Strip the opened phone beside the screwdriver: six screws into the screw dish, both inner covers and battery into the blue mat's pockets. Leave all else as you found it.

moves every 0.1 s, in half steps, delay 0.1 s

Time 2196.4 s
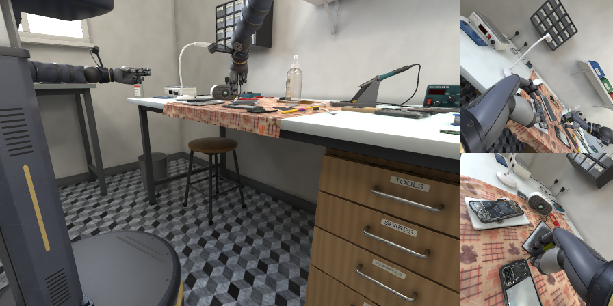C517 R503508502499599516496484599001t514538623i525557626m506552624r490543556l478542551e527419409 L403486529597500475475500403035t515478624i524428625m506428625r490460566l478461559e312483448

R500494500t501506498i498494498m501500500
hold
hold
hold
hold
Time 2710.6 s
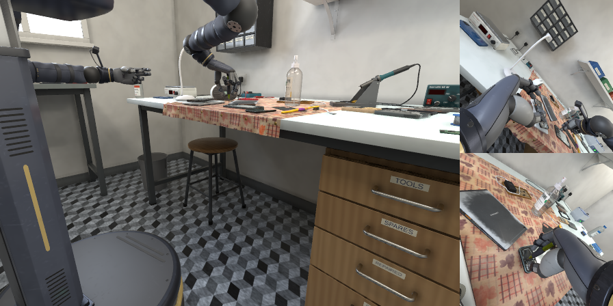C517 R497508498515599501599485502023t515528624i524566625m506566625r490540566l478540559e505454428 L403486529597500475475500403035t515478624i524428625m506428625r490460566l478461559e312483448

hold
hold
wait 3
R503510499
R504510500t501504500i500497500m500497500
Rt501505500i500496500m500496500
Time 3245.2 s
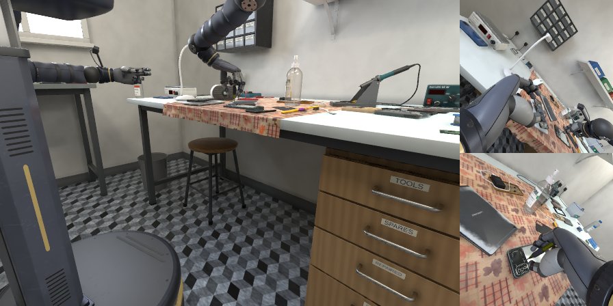C517 R502508492516599501599484498017t515530625i524562625m506561626r490540566l478539559e513440428 L403486529597500475475500403035t515478624i524428625m506428625r490460566l478461559e312483448

Rt500505500i500495500
Rt500505500m500497500
Rt500501499i499498499
Rt501506498i499496499m500496498r500500499l501500499
Rt501511495i498493497m500493496r500500497l501500497
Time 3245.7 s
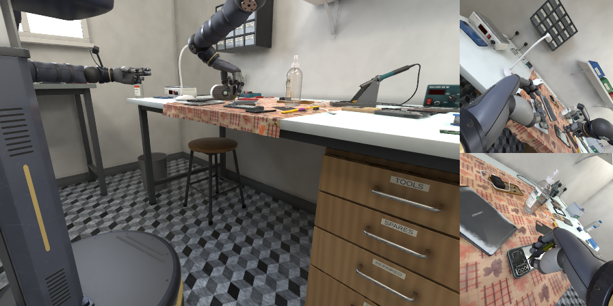C517 R502508492516599502599484498007t515536624i524558626m506557626r490540566l478539559e512440428 L403486529597500475475500403035t515478624i524428625m506428625r490460566l478461559e312483448

Rt502516494i498491496m500491495
R499510497i498491496r500500497l501500497
R499512497i498490497r500500497l501501497
R499514497
R499516497r500500497l500500498
R499516497499498502500r500500497l500500498
R499516497498496503500
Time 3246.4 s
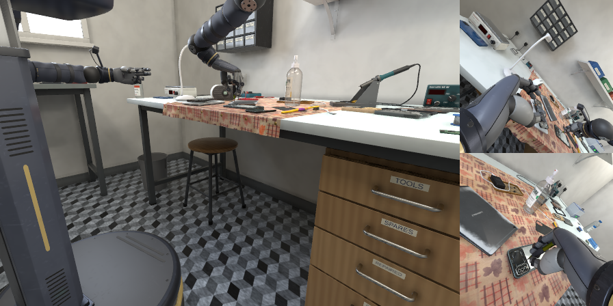C517 R502508492516599502599484498003t515538623i524557626m507555625r490540561l479540554e512441428 L403486529597500475475500403035t515478624i524428625m506428625r490460566l478461559e312483448

R499516497498492503500
R500516496499486502500i498490496r500501498l500501499
R500516496499482502500
R500516496497480501500
R500516496497478501500
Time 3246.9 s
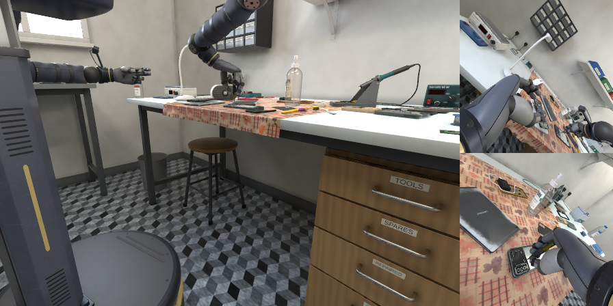C517 R502508492516599504598484507003t516538623i524557626m507555625r490541557l479540552e514440426 L403486529597500475475500403035t515478624i524428625m506428625r490460566l478461559e312483448

R500516496498478503500t501515495m499493497r499501499l500501499
R500516496498478503500
R499516494497476501500e513490484
R502516494497476501500r500502499
R502516494498478503500
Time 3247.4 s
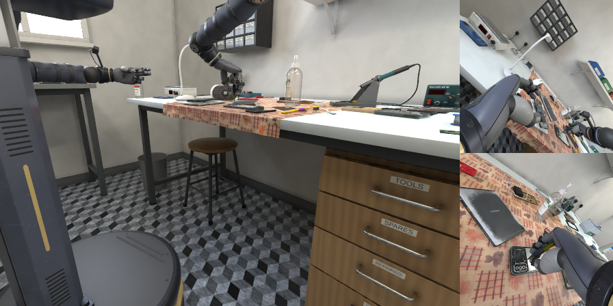C517 R502508491515599506595484528003t515538623i524558626m506555625r490541556l478542551e518437421 L403486529597500475475500403035t515478624i524428625m506428625r490460566l478461559e312483448

R502516494498478503500
R500516496497476501500
R500516496497476501500
R500516496497478501500
R502516494499478502500
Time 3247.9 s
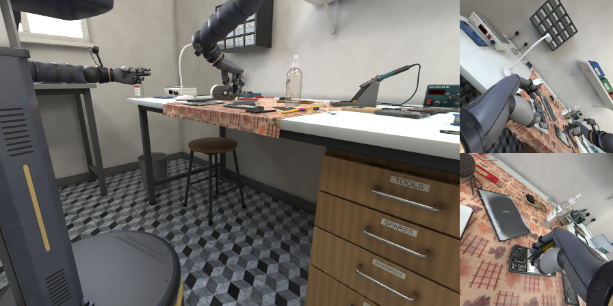C517 R502508491513599509587484547003t515538623i524558626m506555625r490543556l478542551e521434416 L403486529597500475475500403035t515478624i524428625m506428625r490460566l478461559e312483448

R502516494499478502500e510492480
R502516494497476501500e510488485
R500516496496476502500
R503516495496478502500
R502516494497478501500
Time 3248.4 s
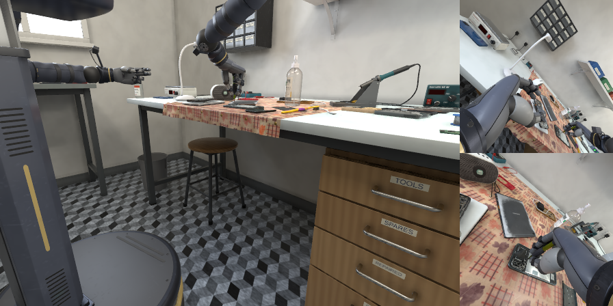C517 R503508491511599512575484565003t515538623i524558626m506555625r490543556l478542551e524431411 L403486529597500475475500403035t515478624i524428625m506428625r490460566l478461559e312483448

R502516494497478501500
R503516495497478501500
R503516495499478502500
R503516495498478503500
R503516495496476502500
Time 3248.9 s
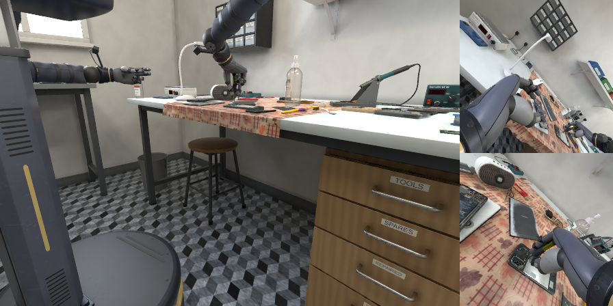C517 R503508491509599514560483579003t515538623i524558626m506555625r490543556l478542551e527429405 L403486529597500475475500403035t515478624i524428625m506428625r490460566l478461559e312483448

R502518497497476501500e505490489
R503518495497478501500
R503516495497478501500
R503516495497478501500
R503516495497478501500
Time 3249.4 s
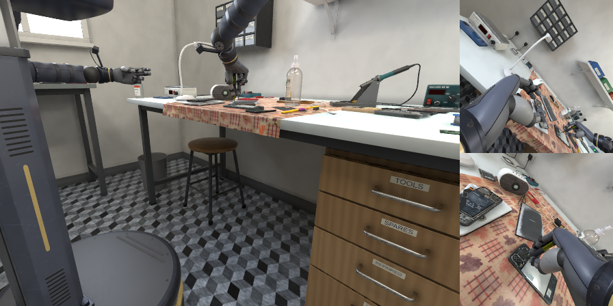C517 R503508491506599515541484590003t515538623i524558626m506555625r490543556l478542551e528425401 L403486529597500475475500403035t515478624i524428625m506428625r490460566l478461559e312483448

R502514497497480501500
R502514497497482501500
R502512497499486502500
R502512497499490502500
R502512497497494501500
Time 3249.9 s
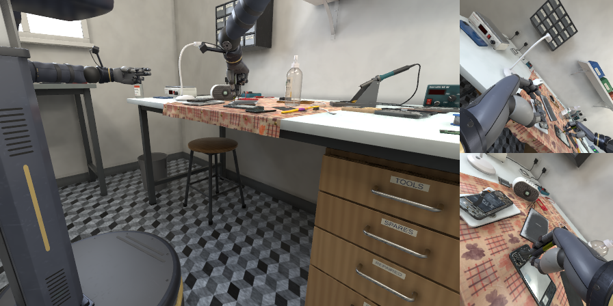C517 R503508491503599516525484596003t515538623i524558626m506555625r490543556l478542551e529423399 L403486529597500475475500403035t515478624i524428625m506428625r490460566l478461559e312483448

hold
R501512498t500514495i498489496m500494498
hold
hold
hold
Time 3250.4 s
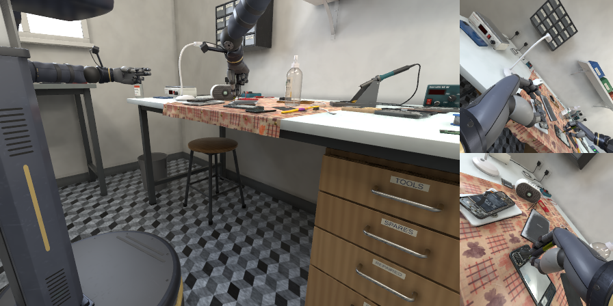C517 R503508491502599516522484596003t515538624i524557625m506555625r490543556l478542551e529423399 L403486529597500475475500403035t515478624i524428625m506428625r490460566l478461559e312483448

hold
Rt500507497i499495498m500497498
R501510498t500501500i500499500m500499500
Rt500499500i500501500m500501500
R501508498499502502500t500498500i500503500m500503500
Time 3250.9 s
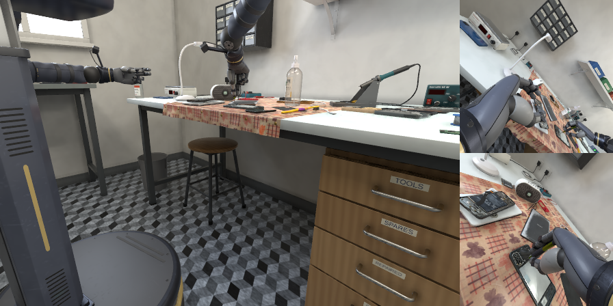C517 R503508491502599516522484596005t515537624i524558626m506556626r490543556l478542551e529423399 L403486529597500475475500403035t515478624i524428625m506428625r490460566l478461559e312483448

R499508497499516502500t500497500i500504500m500504500
R498508496500534500500t500493500i500507500m500510500r500499502l500499501e494516517
R497508498498550499500t500493501r500498504l500499504
R494510501497564501500r500497505l500499503
R494508501499570502500r500499506l501499505
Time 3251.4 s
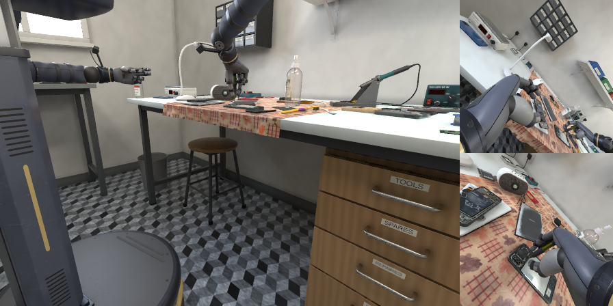C517 R503508491506599514549485586021t515530624i524565626m506565626r490541559l478541553e528425402 L403486529597500475475500403035t515478624i524428625m506428625r490460566l478461559e312483448

R497508501500570500500i499500500l500500503e473536561
R499508502498570499500r500500504l500500503e468532568
R496508502498570499500l500500502e463532569
R496508502498572499500r500500502
R498508503497570501500
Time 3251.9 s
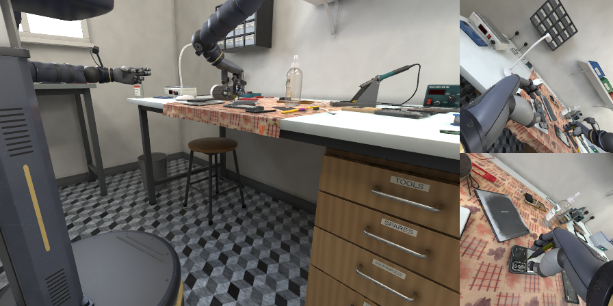C517 R503508491514599508592484537023t515528625i523566626m506566626r490540565l478540558e521434418 L403486529597500475475500403035t515478624i524428625m506428625r490460566l478461559e312483448

R498508503499558502500r500500501l501500501
R499508502500542500500
R500508500498524499500
Rl500499501
hold
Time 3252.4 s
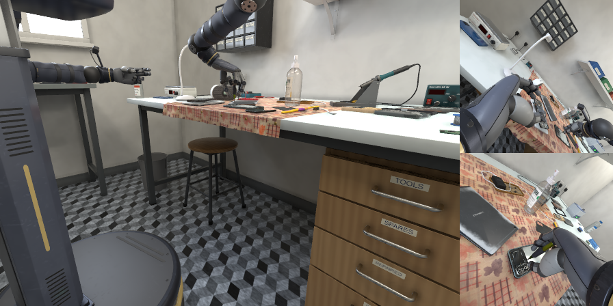C517 R502508492516599502599484498023t515528625i523566626m506566626r490540566l479540559e513441428 L403486529597500475475500403035t515478624i524428625m506428625r490460566l478461559e312483448

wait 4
R499508497t500506500i500494500m500494500
hold
Rt500506500i500494500m500494500
Rt500506500i500494500m500494500
Rt501503499i500497499m500498499
